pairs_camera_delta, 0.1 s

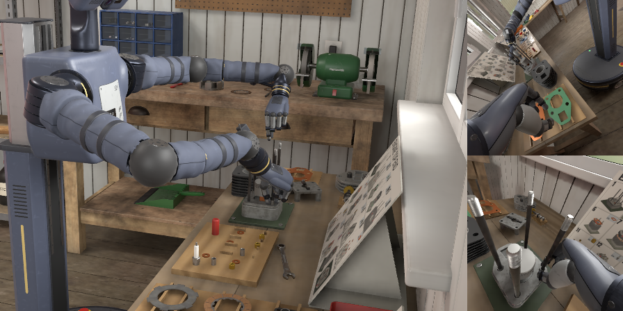R 104 116 1549, -11 78 62, 98 -2 20, 1, tips 15 35 125, 16 59 126, 6 44 67, -10 42 60, -22 40 55. L 124 -68 1970, -5 97 25, 24 -23 94, 10, tips 15 -29 125, 15 -65 126, 7 -44 74, -9 -40 66, -21 -39 59. Base. Camera 608, 4 -96 -29

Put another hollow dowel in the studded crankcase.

R: grip=+5 thumb thumb_x=+0 thumb_y=-4 thumb_z=+0 index index_x=+0 index_y=+4 index_z=-1 middle middle_x=+0 middle_y=+0 middle_z=+1 ring ring_x=+0 ring_y=+0 ring_z=+0 little little_x=+1 little_y=+0 little_z=+1 | L: position x=+0 y=+0 z=+0 thumb thumb_x=+0 thumb_y=+0 thumb_z=+0 index index_x=+0 index_y=+0 index_z=+0 middle middle_x=+0 middle_y=+0 middle_z=+0 ring ring_x=+0 ring_y=+0 ring_z=-1 little little_x=+1 little_y=+0 little_z=+0 | base forward=+0 left=+0 turn_left=+0.0
